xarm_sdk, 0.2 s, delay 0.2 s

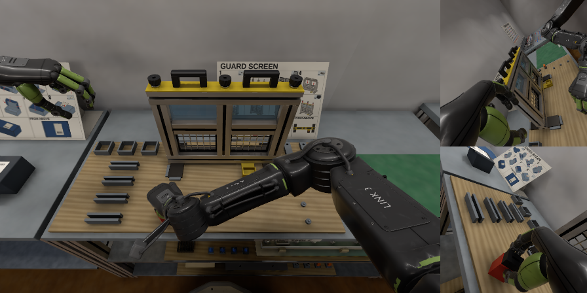R 346 165 69, 13 12 -98, 74 65 18, 23, tips 15 28 124, 24 66 126, 6 67 126, -10 40 65, -21 39 59. L 465 322 342, 12 -32 -94, -32 88 -34, 43, tips 15 -18 125, 24 -76 125, 6 -75 125, -10 -41 66, -22 -39 60. Base. Head 0 49. Camera 101 3 625, 66 0 -75, 0 -100 0
right.set_servo_cartesian([346.3, 165.1, 68.8, 169.9, 0.1, 131.6])
right.set_gripper_position(207)
right.move_thumb(15.0, 28.0, 124.4)
right.move_index(23.8, 66.1, 125.7)
right.move_middle(6.2, 66.7, 125.5)
right.move_ring(-9.5, 40.4, 65.4)
right.move_little(-21.0, 39.3, 59.4)
left.set_servo_cartesian([465.4, 322.4, 341.7, -160.0, 0.3, -160.1])
left.set_gripper_position(380)
left.move_thumb(15.2, -17.7, 124.5)
left.move_index(23.5, -75.9, 125.2)
left.move_middle(5.9, -75.4, 124.8)
left.move_ring(-9.9, -40.6, 66.0)
left.move_little(-21.6, -39.0, 59.6)
base.move(0.0, 0.0, 0.0)
head.move(0.0, 48.7)

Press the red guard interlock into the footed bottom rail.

right.set_servo_cartesian([346.4, 165.1, 68.8, 169.9, 0.1, 131.6])
right.set_gripper_position(58)
right.move_thumb(16.0, 42.6, 119.9)
right.move_index(22.7, 58.9, 123.4)
right.move_middle(6.3, 61.2, 123.5)
right.move_ring(-9.5, 40.4, 63.0)
right.move_little(-21.0, 39.6, 57.7)
left.set_servo_cartesian([465.3, 322.6, 341.6, -160.0, 0.3, -160.0])
left.set_gripper_position(382)
left.move_thumb(15.3, -17.5, 124.8)
left.move_middle(5.9, -75.3, 124.8)
left.move_ring(-10.0, -40.8, 65.2)
left.move_little(-21.2, -39.4, 59.3)
